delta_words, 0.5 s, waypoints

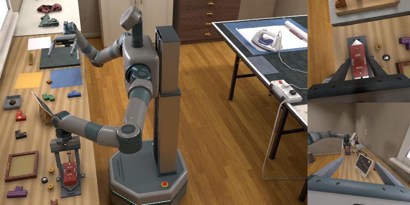R -548 934 1790, -5 23 -97, -99 11 8, 128. L -381 1170 1076, 6 96 -29, -98 0 -21, 70. Base. Camera 2016, 0 58 81, 100 -1 0

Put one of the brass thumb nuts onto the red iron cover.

R right 0 tipaway 0 L left 42 up 44 away 15 tipaway 6 ccw 9 tipleft 4 B500500500
